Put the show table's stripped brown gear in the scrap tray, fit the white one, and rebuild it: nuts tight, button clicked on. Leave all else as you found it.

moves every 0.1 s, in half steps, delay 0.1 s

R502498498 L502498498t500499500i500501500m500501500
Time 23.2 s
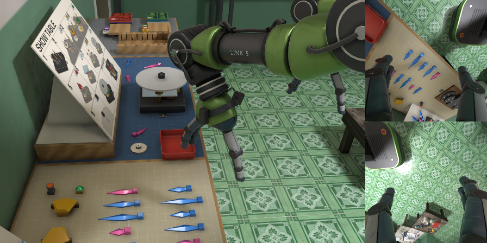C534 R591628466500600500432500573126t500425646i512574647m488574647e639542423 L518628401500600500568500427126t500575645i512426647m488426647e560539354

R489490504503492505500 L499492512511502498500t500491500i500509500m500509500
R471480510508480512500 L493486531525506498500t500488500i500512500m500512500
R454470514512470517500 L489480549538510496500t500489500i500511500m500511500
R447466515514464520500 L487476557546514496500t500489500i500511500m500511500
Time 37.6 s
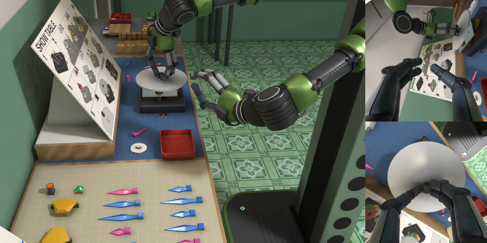C534 R484636513500600500582500443014t500483645i512515646m488513646e574563541 L510614457432482571488598513016t500517645i512484647m488484647e617561447

Rt500530483i500476489m500477489
Rm500477489
hold
Rm500478489
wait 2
R502492500500500500500
R502486500
R502482500
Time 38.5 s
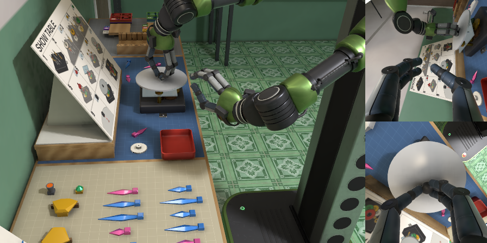C534 R484636513500600500582500443010t500485644i512514646m488512645e574563541 L510614457432482571488598513016t500517645i512484647m488484647e617561447

R502480500
R502482500t500527486i500475488
R502480500
R502484500
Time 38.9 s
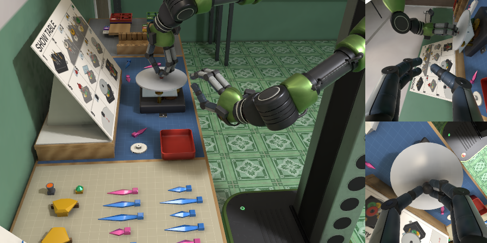C534 R484633513500600500582500443009t500487643i512515646m488512645e575563542 L511614457432482571488598513016t500517645i512484647m488484647e617561447

hold
hold
hold
R509492516 L511522531
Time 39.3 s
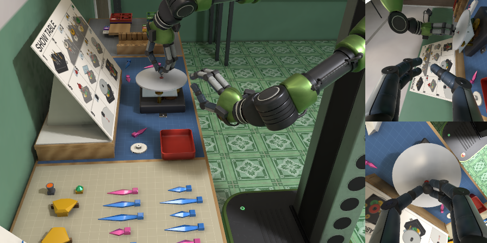C534 R484631513500600500582500443009t500487643i512515646m488512645e575563542 L510614457432482571488598513016t500517645i512484647m488484647e617561447

R514488536 L518546564
R528488568 L527564588
R538494595 L530570595
R547498617 L527572596
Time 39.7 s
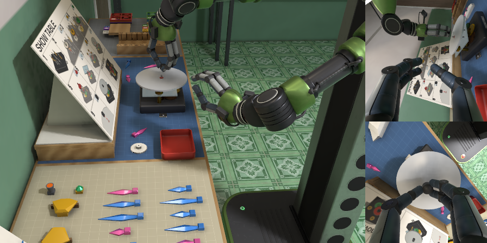C534 R485630517500600500582500443009t500487643i512515646m488512645e579564544 L512618463432482571487598513016t500517645i512484647m488484647e618561444

R550504624t500526486i500474487 L523570596498502500500
R546526615 L513564595
R539556599 L505558595
R528590568 L493550595
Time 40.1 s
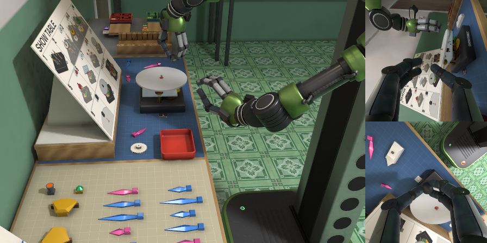C534 R494631538500600500582500443009t500487643i512515646m488512645e591564548 L516631481433481572487598513016t500517645i512484647m488484647e615562435

R517612543 L484544595
R510608521 L478536589
R505590507 L473528580
R503566503 L471518563
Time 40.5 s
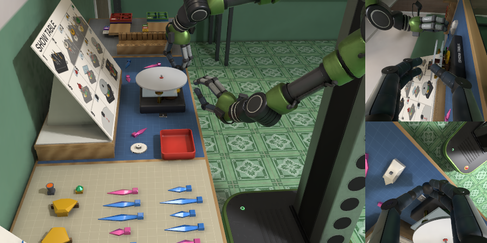C534 R497647547500600500582500443009t500487643i512515646m488512645e592564547 L514638497433482572487598513016t500517645i512484647m488484647e602564433

R504548501t500520491i500480491m500483492 L473508547
R502528498t500507498i500493498m500494498 L483502529
R504514499t500499500i500501500m500501500
R502504498t500498500i500502500m500502500
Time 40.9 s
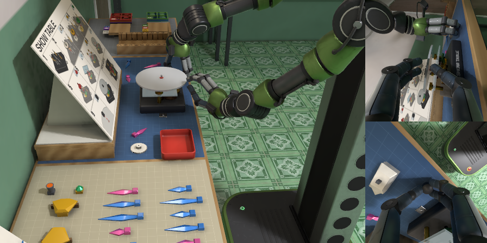C534 R497657547500600500582500443011t500486644i512515646m488512646e589564547 L509641506433482572487598513016t500517645i512484647m488484647e593564437

Rt500498500i500503500m500503500
Rt500497500i500504500m500503500
Rt500491500i500510500m500510500
Rt500490501i500511500
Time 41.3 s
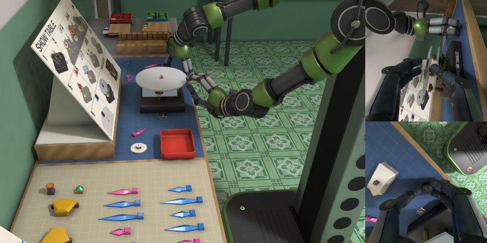C534 R497658547500600500582500443017t500482644i512517646m488516646e589564547 L509641507433482572488598513016t500517645i512484647m488484647e592564438

Rt500494501i500510500
Ri500507500
Rm500501501
Rt500503500i500498500m500498500
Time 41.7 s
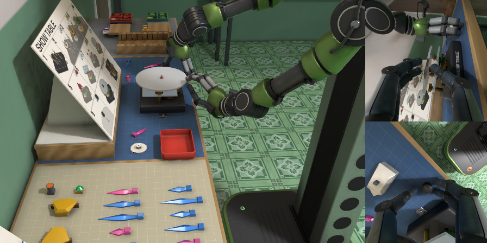C534 R497658547500600500582500443035t500474645i512528646m488524646e589564547 L509641507433482572488598513016t500517645i512484647m488484647e592564438

Rt500509498i500491499m500493499
Rt500515495i500485497m500488497
Rt500497501i500499501m500502501
hold
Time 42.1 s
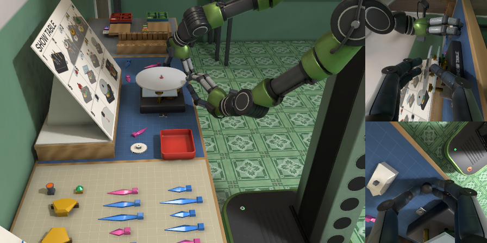C534 R497658547500600500582500443021t500482643i512521645m488519645e589564547 L509641507433482572488598513016t500517645i512484647m488484647e592564438

Rt500489503i500506502m500508502
Rt500495501
Rt500499500i500503500m500504500
Rm500504500 L500500498
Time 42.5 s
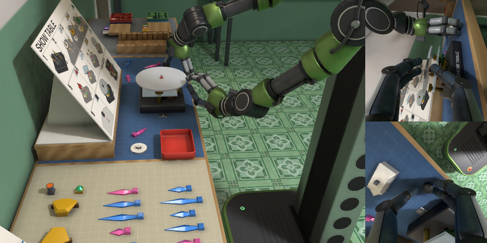C534 R497657547500600500582500443033t500474645i512524647m488524647e589564547 L509641507433482572488598513016t500517645i512484647m488484647e592564438

hold
Ri500500501
Ri500499500
hold
Rm500499500
Rm500498500
R502492500 L495498505
R502478500 L486498515
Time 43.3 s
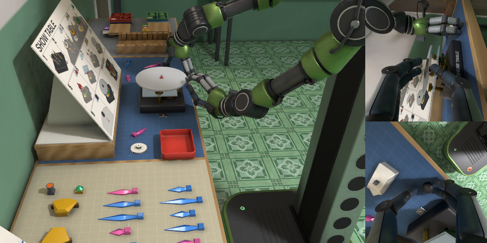C534 R497657547500600500582500443034t500474645i512525647m488526646e589564547 L508641506433482572488598513016t500517645i512484647m488484647e592564438

R502464500 L478498526
R502456500 L472500531
R502462500 L472498535
R500474498 L472500535
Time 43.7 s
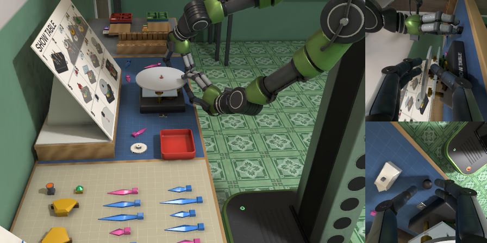C534 R497652547500600500582500443034t500474645i512525647m488525646e591564547 L504641510433482572488598513016t500517645i512484647m488484647e588564440

L477498528
L486500517
hold
hold
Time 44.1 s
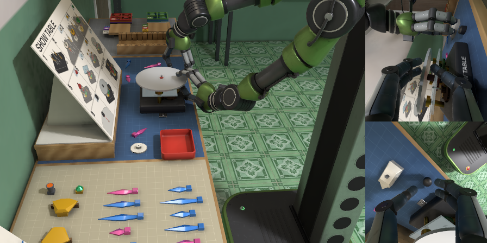C534 R497650547500600500582500443034t500474645i512525647m488525646e592564547 L501641515433482572488598513016t500517645i512484647m488484647e582563445

L500498500500500500500t500496500i500505500m500505500
hold
Lt500496500i500505500m500505500
Lt500496500i500505500m500505500
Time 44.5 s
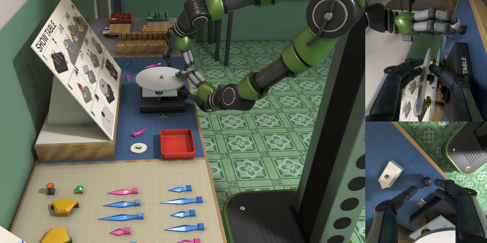C534 R497650547500600500582500443034t500474645i512525647m488525646e592564547 L501641515433483572488599512009t500513645i512488647m488488647e582563445

Lt500496500i500505500m500505500
Lt500496501i500505500m500505500
Lt500501500i500501499m500501499
Lt500488494i500509495m500510495
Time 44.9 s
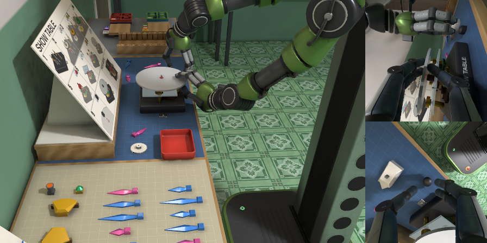C534 R497650547500600500582500443034t500474645i512525647m488525646e592564547 L501641515433483572488598512002t500511646i512491647m488491647e582563445

Lt500477486i500518490m500518490
Lt500470480i500524487m500524487
Lm500524487
Lt500473482
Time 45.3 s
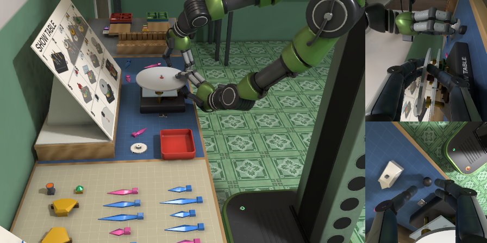C534 R497650547500600500582500443034t500474645i512525647m488525646e592564547 L501641515433483572488598512000t500508644i512493646m488492646e582563445

Lt500473483
Li500524487
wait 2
L502490498
L502480498
L502464498
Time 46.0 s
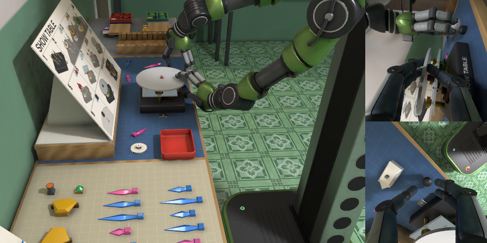C534 R497650547500600500582500443034t500474645i512525647m488525646e592564547 L501640515433483572488598512000t500508643i512492646m488493646e582563444

L503450497
L505440479
R502498500500502500500 L508440455
R502492500500514500500t500504499i500497499m500497499 L512452421
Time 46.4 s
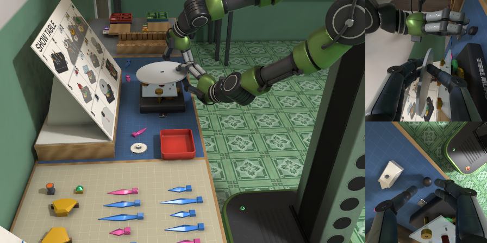C534 R497650547500600500582500443034t500474645i512525647m488525646e592564547 L501634514433483572488599512000t500508643i512492646m488493646e590564439

R500486500500530500500t500501500i500499500m500500501 L516468393
R500480498500540500500t500505499i500496499m500496499 L520480375500498500500
R500478498500544500500t500499501i500501501m500500501 L522486370500496500500
R500474498500546500500 L524486370502494500500
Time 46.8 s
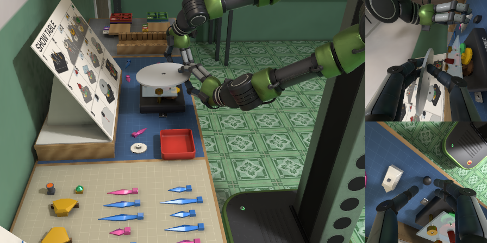C534 R497648547500600500572500430028t500477645i512522646m488523646e591564547 L503628496433483572489599512000t500508643i512492646m488493646e603563433

R498468498500546500500 L522486370502492500500
R497462495502546500500t500499500 L521484371502490502500
R495458493502546500500 L519484371500488502500
R491456488500546500500 L519484371500488502500
